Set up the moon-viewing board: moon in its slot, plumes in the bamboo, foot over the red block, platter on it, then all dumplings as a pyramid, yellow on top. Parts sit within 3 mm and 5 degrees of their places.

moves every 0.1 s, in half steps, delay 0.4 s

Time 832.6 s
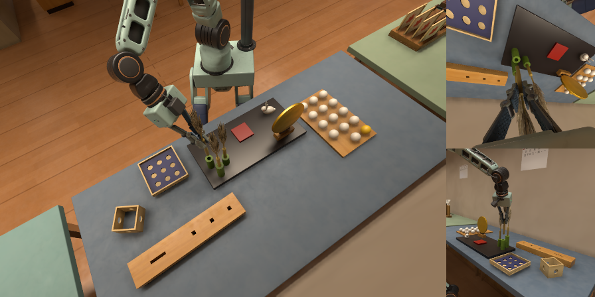C562 R472641334548585479540500592011e467545423

hold
R501508502
R501516502
R501522502498500501500
R500522500
R500524500
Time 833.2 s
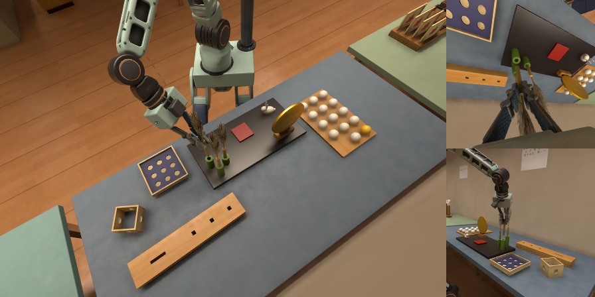C562 R472642333548585479540500592011e467546423

R500524500
R500520500
R500516500
R500514500
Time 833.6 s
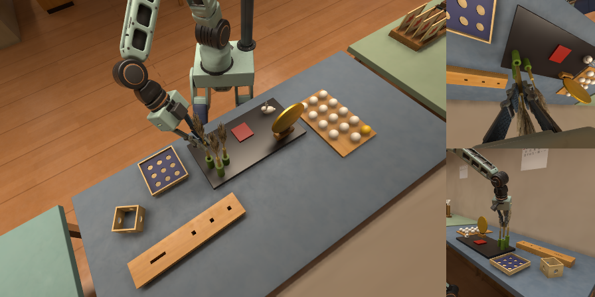C562 R473646334548585478540501592011e466546422

R500516500
hold
hold
hold
